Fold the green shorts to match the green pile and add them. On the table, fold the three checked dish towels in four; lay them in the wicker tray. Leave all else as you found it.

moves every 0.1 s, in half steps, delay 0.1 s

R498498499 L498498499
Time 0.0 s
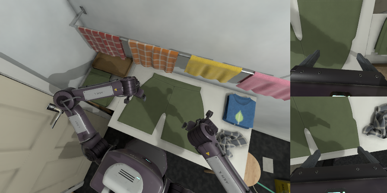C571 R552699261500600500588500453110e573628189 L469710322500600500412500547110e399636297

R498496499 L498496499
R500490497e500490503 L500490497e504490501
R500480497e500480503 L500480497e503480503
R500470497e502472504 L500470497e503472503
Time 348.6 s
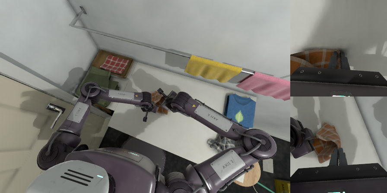C571 R519710317494589545567470568003e582627244 L492747309508598518409500541009e419650307

hold
L497506497502500501495
hold
L498506496
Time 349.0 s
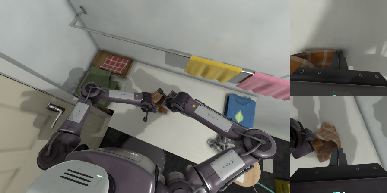C571 R519710317494589545567470568003e582627244 L493747309508598518409500541002e420650307

hold
L500506494
hold
hold
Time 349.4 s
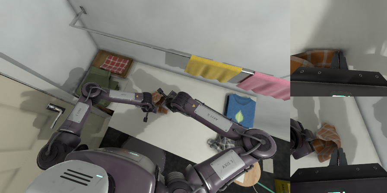C571 R519710317494589545567470568003e582627244 L493747309508598519409499541002e420650306

hold
R498498499500500500506 L498496496
R498498499500500500518 L497486495e499488504
L491472498
R497498497500500500526 L486460501
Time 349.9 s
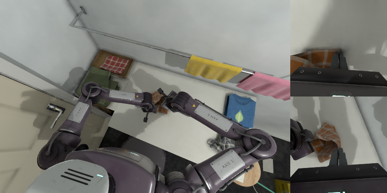C571 R519710317494589545567470568007e582627244 L493746309508598518409500541002e420649307

L485456502
R497498497500500500505 L482454505502504501500
R503496497502502504500 L474452515509514505500
R509494492506502508504 L467450522515522508500
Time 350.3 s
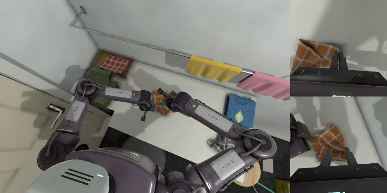C571 R519710317494589545567471568038e582627244 L490737310508598519409499542002e416644309

R516494488508502509500 L461448524516524509500e476454509
R519494485505502510500 L462444522518526510500e481448507
R519494485505504510500 L470444522518526510500e490440505
R517498486506504511504 L481446518518526510500e506434502
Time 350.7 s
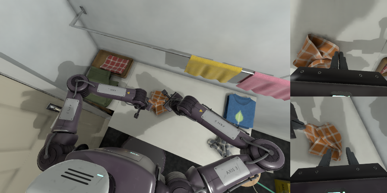C571 R523709315488587548570473566042e586628235 L483725315506595529419488557002e411634311

R516502482508504512500 L490444518518526510500e513432498
R515504476508504515500 L497444519518526510500e514432493
R512506471508502515500 L500446518518526510500e509444492
R510508467508502512500 L501444520518526510500e509444489
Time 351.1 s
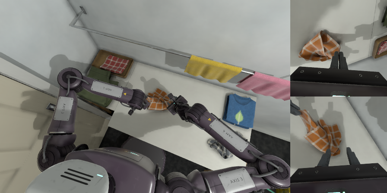C571 R527709312482583553575476562046e590630222 L480713320506591541433473569002e412619310

R508512467508504512500 L502444523518526510500e504450490
R505514467509504514503 L503444524518526510500e502456489
R501514469509504514500 L504442522518526510500e504444483
R498514472507504514500 L507442519518526510500e501440480
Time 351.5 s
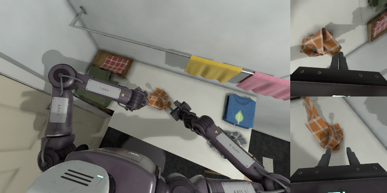C571 R529712304475577559578480559046e591632207 L481701325509585552451459577002e413607308

R493514475507504514500 L507440517518526510500e497452482
R489514480509504514500 L505440515519526509500e489462485
R488514484509504514500 L507438514519526509500e486466485
R486514485508504515500 L506436511518526510500e485468484
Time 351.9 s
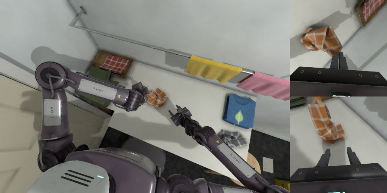C571 R528715299469570564582485555049e590632200 L483688329514578561470445578002e412596304

R486514485508504515500 L508436509518526510500e480468483
R486516485508504515500 L509436508516526509500e478470483
R485516484511504515500 L510434506518526507500e476470482
R483516486511504515500 L510432506519526509500
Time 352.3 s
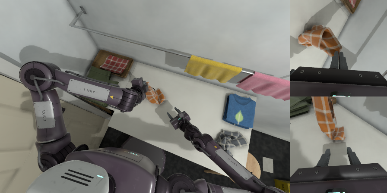C571 R526719296464562569585492552049e590633198 L486674331521571567491433574002e408588300

R482518487508504515500 L512432505518526510500
R482518487508504515500 L512434505516526509500
R484514491506504511500 L509448502513520506500
R487510494505504507500 L506464500510514504500
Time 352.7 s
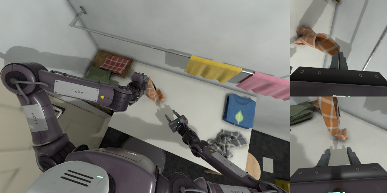C571 R522723294459553575587498549049e590636201 L489659333531564571510424564002e402583296

L501480498
R497500497502500501500
hold
hold
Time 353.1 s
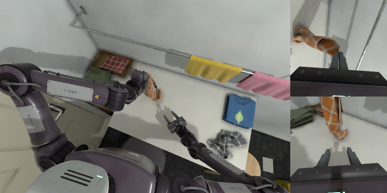C571 R521724293459549576588500548049e590638203 L490654333534561571515422560002e399581294

hold
hold
hold
L497500497
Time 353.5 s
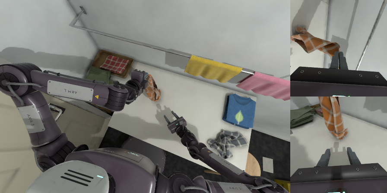C571 R521724293458549576588500548049e590638203 L490654333534561571515422560002e399581294

hold
hold
hold
hold
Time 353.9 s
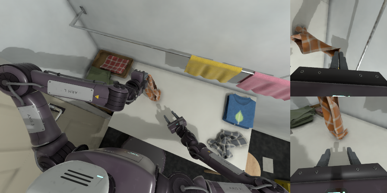C571 R521724293458549576588500548049e590638203 L490655333534561571515422560002e399582294

hold
hold
hold
R498492499e500494500 L497492497e503488497
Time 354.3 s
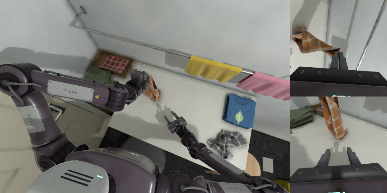C571 R521724293458549576588500548049e590638203 L490655333534561571515422560002e399582294

R498480499e500482500 L497480497e503476497
R497468497e500470503 L497466497e502468501
R497458497e500460503 L497456497e502462501
R497448497e500454497 L496448499e498458499
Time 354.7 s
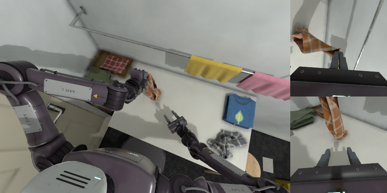C571 R521720293458549576588500548049e590634203 L490651333534561571515422560002e400577294

R498448499e500456494 L496448499e498458499
R497452500e500458497 L497452497e500460500
R496460499e500462503 L497460497e503462503
R498458499e500458503 L498458499e503460503
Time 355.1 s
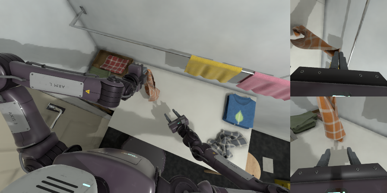C571 R521709293459549576588500548049e590624201 L490640333534561571515422560002e399567293

R498456499e502456504 L498456499e503460503
R497454497e500458503 L497456497e502460501
R497458497e500460503 L495458496e502460501
R498460499e499460504 L495458496e502460501
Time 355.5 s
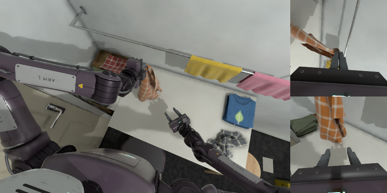C571 R521700293458549576588500548049e590614201 L490630333534561571515422560002e399558293

R497458500e500460506 L497458497e502460501
R496458499e500460503 L497458500e502462501
R497460497e500462503 L497460500e503464503
R497470497e499466510 L497470497e506466505
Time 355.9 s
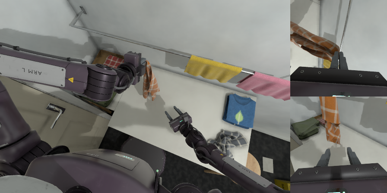C571 R521691293458549576588500548049e590605202 L490621333534561571515422560002e399548293

R497482500e501478511 L497482497e506478505
L497494497
hold
hold
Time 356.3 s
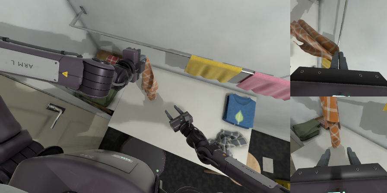C571 R521687293458549576588500548049e590600203 L490617333534561571515422560002e400543294

hold
hold
hold
hold
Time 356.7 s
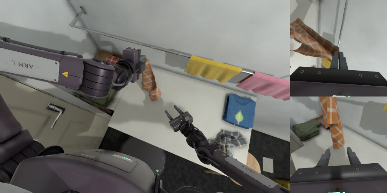C571 R521687293458549576588500548049e590600203 L490617333534561571515422560002e400543294

hold
hold
hold
hold
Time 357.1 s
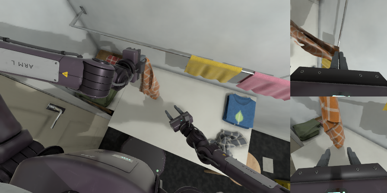C571 R521687293458549576588500548049e590600203 L490617333534561571515422560002e400543294

hold
hold
hold
hold
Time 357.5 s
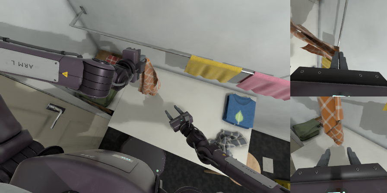C571 R521687293458549576588500548049e590600203 L490617333534561571515422560002e400543294

hold
hold
hold
hold
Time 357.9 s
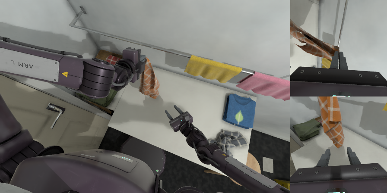C571 R521687293458549576588500548049e590600203 L490617333534561571515422560002e400543294

hold
hold
hold
hold
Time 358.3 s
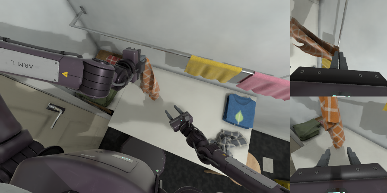C571 R521687293458549576588500548049e590600203 L490617333534561571515422560002e400543294

hold
hold
hold
hold
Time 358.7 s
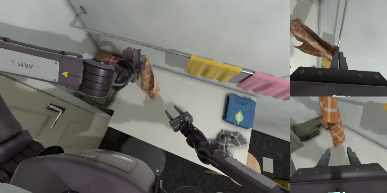C571 R521687293458549576588500548049e590600203 L490617333534561571515422560002e400543294

hold
hold
hold
hold
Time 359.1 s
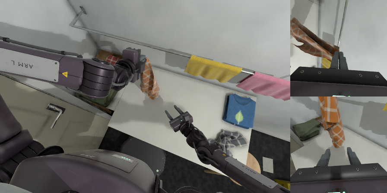C571 R521687293458549576588500548049e590600203 L490617333534561571515422560002e400543294

hold
hold
hold
hold
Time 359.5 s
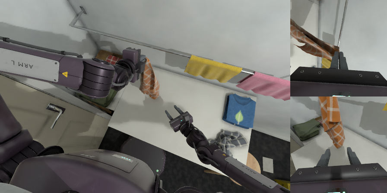C571 R521687293458549576588500548049e590600203 L490617333534561571515422560002e400543294

hold
hold
hold
hold
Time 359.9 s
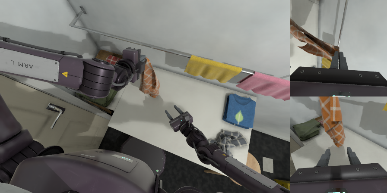C571 R521687293458549576588500548049e590600203 L490617333534561571515422560002e400543294

hold
hold
hold
hold
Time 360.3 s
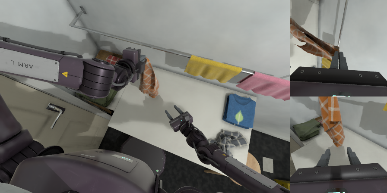C571 R521687293458549576588500548049e590600203 L490617333534561571515422560002e400543294

hold
hold
hold
hold
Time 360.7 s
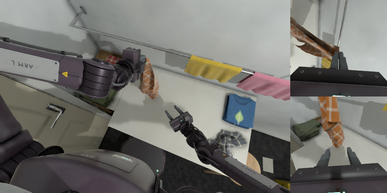C571 R521687293458549576588500548049e590600203 L490617333534561571515422560002e400543294

hold
hold
hold
hold
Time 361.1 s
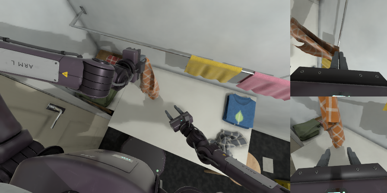C571 R521687293458549576588500548049e590600203 L490617333534561571515422560002e400543294

hold
hold
hold
hold
